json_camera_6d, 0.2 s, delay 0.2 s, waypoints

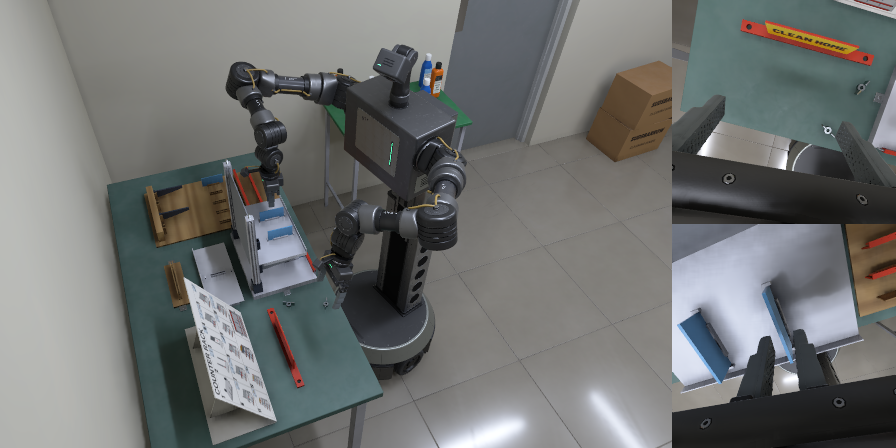R -233 -81 1939, -6 71 71, -27 -69 67, 20. L -23 204 1645, -27 79 55, -41 -61 68, 110. Base. Camera 2428, 3 -70 -72
{"right": {"position": [-0.233, -0.081, 1.939], "rotation": [-0.962, 0.151, -0.228, -0.268, -0.691, 0.671], "gripper": 0.020}, "left": {"position": [-0.023, 0.204, 1.645], "rotation": [-0.869, 0.042, -0.494, -0.414, -0.609, 0.677], "gripper": 0.110}, "base": [0.000, 0.000, 0.000]}

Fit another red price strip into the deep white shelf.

{"right": {"position": [-0.250, -0.135, 1.959], "rotation": [-0.997, -0.075, -0.006, 0.050, -0.716, 0.697], "gripper": 0.024}, "left": {"position": [-0.024, 0.204, 1.645], "rotation": [-0.869, 0.042, -0.492, -0.412, -0.611, 0.676], "gripper": 0.110}, "base": [0.000, 0.000, 0.000]}
